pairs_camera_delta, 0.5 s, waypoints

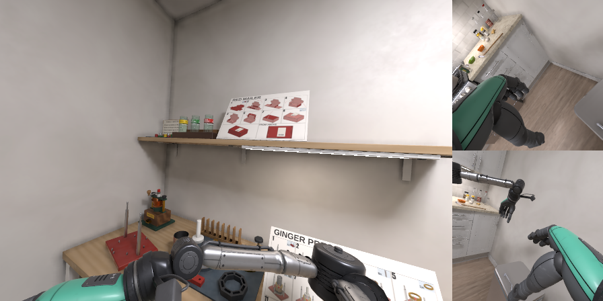R -243 264 151, -49 74 -47, -80 -59 -11, 96, tips 15 -12 123, 21 106 124, 4 106 125, -13 107 122, -28 104 102. L -630 281 -90, -6 100 1, 76 4 65, 79, tips 15 0 124, 21 -94 125, 4 -94 125, -12 -95 122, -28 -96 106. Base. Head -43 -4. Camera 551, 6 -100 -1

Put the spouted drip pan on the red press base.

R: position x=+0 y=+0 z=+0 | L: position x=+0 y=-1 z=+0 rotation rx=+0.0 ry=+0.1 rz=+0.0 grip=-1 thumb thumb_x=+0 thumb_y=+0 thumb_z=+0 index index_x=+0 index_y=+1 index_z=+0 middle middle_x=+0 middle_y=+0 middle_z=+0 ring ring_x=+0 ring_y=+0 ring_z=+0 little little_x=-1 little_y=+0 little_z=+1 | base forward=+6 left=+6 turn_left=-2.4
